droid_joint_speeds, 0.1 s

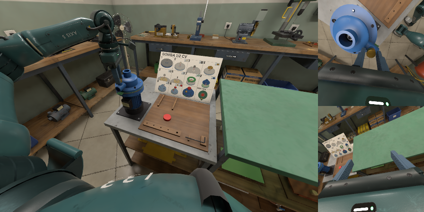R joints 104 121 -37 112 -63 93 10, 214 -502 483, 86 4 -50, -4 -99 -14, 110. L joints 113 62 -98 92 -78 101 -37, 465 361 257, 0 -1 -100, -92 -39 0, 32. Torso joints 323. Base. Head 20 42. Camera 107 29 497, 69 26 -68, 35 -94 0

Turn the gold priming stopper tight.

[0.00, 0.00, 0.00, 0.00, 0.00, 0.00, 0.00, 0.00, 0.00, -0.02, -0.01, -0.05, 0.04, 0.02, 2.05, 0.71, -0.001, 0.000, 0.000, 0.00, 0.00, 0.00]
